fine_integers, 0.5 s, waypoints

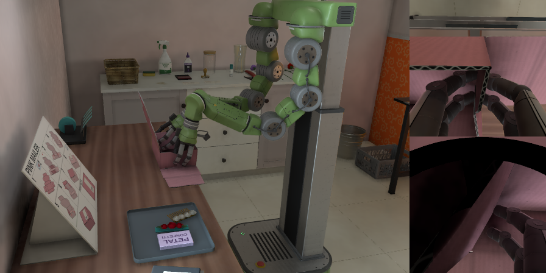R 580 -59 839, 73 -3 -68, -2 100 -7, 44, tips 19 -30 147, 18 30 147, -18 21 146, -18 -29 147. L 528 129 825, 28 0 -96, 0 100 0, 0, tips 17 7 146, 18 -6 146, -18 -9 146, -18 5 145. Base. Camera 783 1513 1475, -23 -90 -36, -97 24 2
58043,-5922,83912,-647,23168,-701,4419,1874,-3012,14650,1842,3007,14704,-1842,2113,14633,-1842,-2934,14697,52804,12918,82489,-1,28560,-1,0,1736,722,14605,1842,-645,14635,-1842,-896,14581,-1842,485,14525,0,0,0

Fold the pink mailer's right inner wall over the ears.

58046,-6725,83555,-619,23254,-580,4298,1875,-2990,14647,1842,2910,14647,-1842,1381,14634,-1842,-2894,14690,52807,12875,82312,5,28529,10,18,1774,-207,14187,1942,1030,13839,-1742,704,13877,-1742,-1113,13725,14,36,-8
